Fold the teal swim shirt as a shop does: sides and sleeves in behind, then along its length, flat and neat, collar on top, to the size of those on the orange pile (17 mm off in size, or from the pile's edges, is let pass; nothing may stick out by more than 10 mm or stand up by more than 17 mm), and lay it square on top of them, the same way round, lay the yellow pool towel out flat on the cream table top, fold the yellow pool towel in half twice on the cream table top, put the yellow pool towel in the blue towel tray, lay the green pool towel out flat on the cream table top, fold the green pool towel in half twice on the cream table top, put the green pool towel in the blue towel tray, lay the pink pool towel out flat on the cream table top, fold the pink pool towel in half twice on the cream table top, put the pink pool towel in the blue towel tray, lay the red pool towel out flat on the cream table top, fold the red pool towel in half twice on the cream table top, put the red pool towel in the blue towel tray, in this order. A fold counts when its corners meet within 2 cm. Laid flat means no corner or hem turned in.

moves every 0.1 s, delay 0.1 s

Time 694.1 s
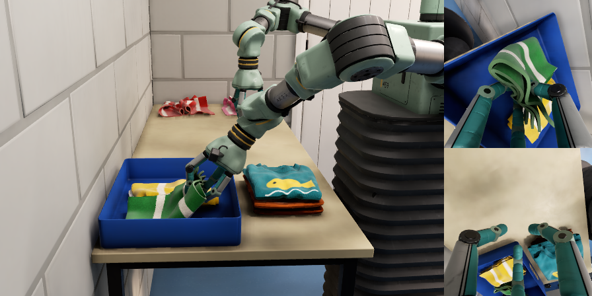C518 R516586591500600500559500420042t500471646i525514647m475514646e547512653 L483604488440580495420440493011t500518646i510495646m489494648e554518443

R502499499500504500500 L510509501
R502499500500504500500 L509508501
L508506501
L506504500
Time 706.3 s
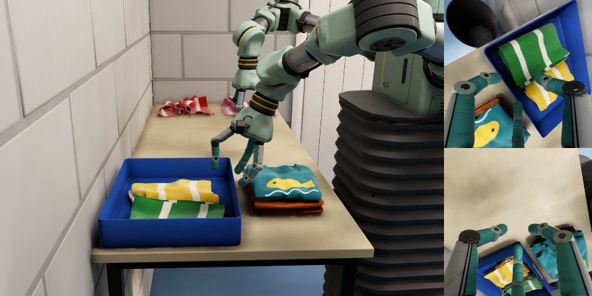C518 R516586591500600500555500416042t500471646i525514647m475514646e547512653 L503590489461592497408461492065t500541646i535480646m465480646e561505439

L505484501500500494500
L505484501501500494500
L504485500501500495500
L504486500501500495500
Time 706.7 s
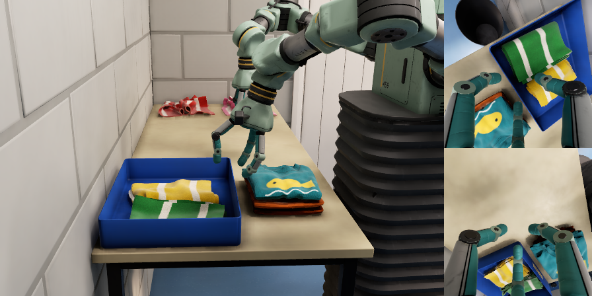C518 R516586591500600500555500416042t500471646i525514647m475514646e547512653 L504585490468595497406468492065t500541646i535480646m465480646e562502439

L504487500501500495500
L503488500501500495500
L502489500500500495500
L502490500500500496500
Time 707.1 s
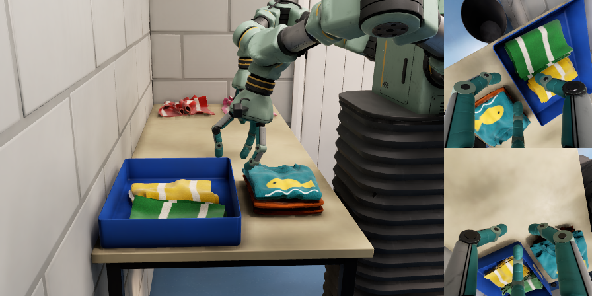C518 R516586591500600500555500416042t500471646i525514647m475514646e547512653 L505581490474596498404473491065t500541646i535480646m465480646e563499440

L502490501500500496500
L502491501
L502493500500500498500
hold
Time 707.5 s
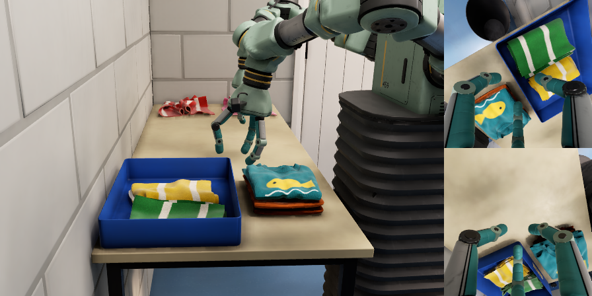C518 R516586591500600500555500416042t500471646i525514647m475514646e547512653 L506579490478598498403478491065t500541646i535480646m465480646e563498441

hold
hold
L501499500
B500497500
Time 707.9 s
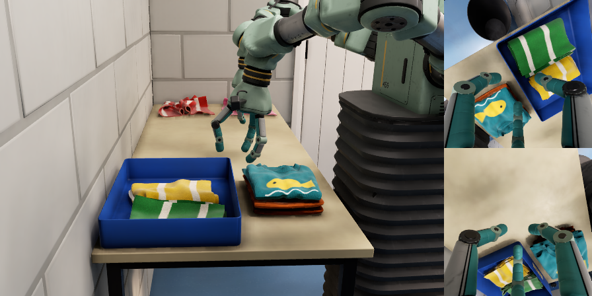C518 R516586591500600500555500416042t500471646i525514647m475514646e547512653 L506578490479598498403479491065t500541646i535480646m465480646e563498441

B500491500
B499482500
R501500503500501500500 B499472499
B499464499
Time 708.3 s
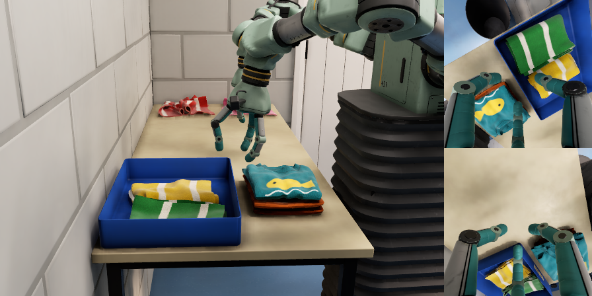C518 R516585595500600500555500416042t500471646i525514647m475514646e547512657 L506578494479598499403479491065t500541646i535480646m465480646e563498445

B498457499
B498450499
B498444499
B498440499
